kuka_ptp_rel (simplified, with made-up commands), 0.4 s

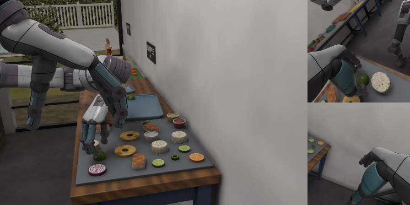R joints 115 73 -45 128 81 -98 49, 582 -329 312, 1 0 -100, 100 0 1, 119, tips 21 -14 152, 30 130 154, 6 130 155. L joints 99 46 -63 116 108 -81 -49, 561 70 59, -1 0 -100, 42 91 -1, 55, tips 21 -20 153, 34 -95 155, 9 -96 154. Torso joints 369. Camera 679 -805 496, 7 94 -33, 100 -9 -3

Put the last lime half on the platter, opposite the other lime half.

L: PTP_REL {A1 -0.77, A2 0.11, A3 -0.23, A4 -0.08, A5 -0.64, A6 0.38, A7 -0.57}
